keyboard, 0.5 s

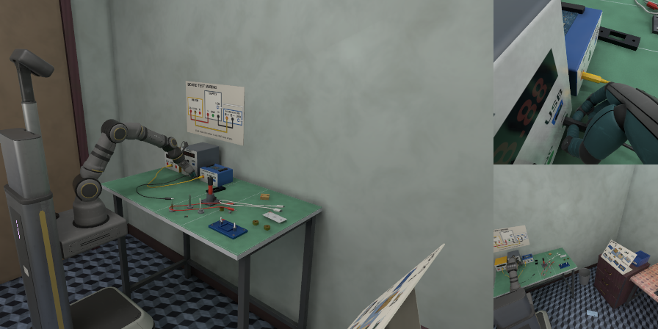R -275 627 1780, 14 74 65, 62 44 -64, 0, tips 13 30 90, 15 47 92, 5 38 53. Base. Camera 649, 1 30 95, 100 -2 0

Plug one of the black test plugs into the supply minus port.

> a3 f1 s4
